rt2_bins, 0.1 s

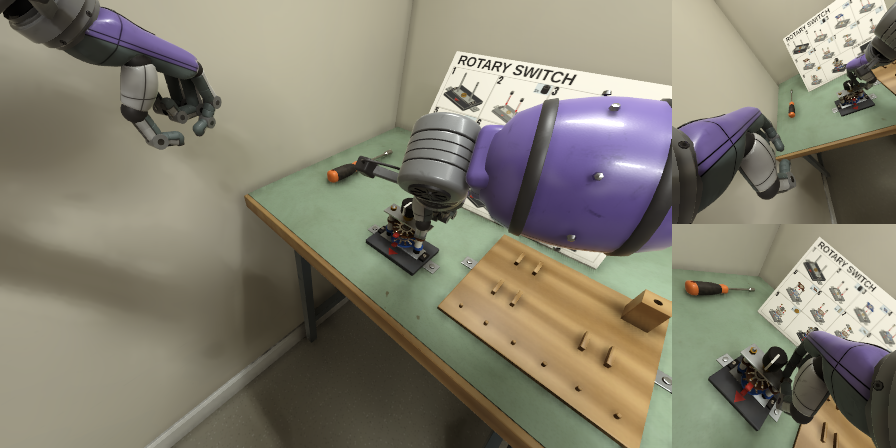R 565 48 64, 5 -1 -100, 99 -14 5, 0, tips 15 35 106, 19 56 108, 6 44 67, -10 41 60. L 400 335 235, 0 0 -100, -100 7 0, 7, tips 18 -31 107, 18 -63 108, 6 -43 74, -10 -40 66. Base. Head 25 42. Camera 180 35 394, 67 31 -67, 42 -91 0

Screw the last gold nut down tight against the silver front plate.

0 128 128 128 127 128 125 255 128 129 127 128 127 127 128 128 128 128 128 128 128 128 128 128 128 128 237 128 128 128 128 128 128 128 128 128 128 128 128 128 128 128 128 128
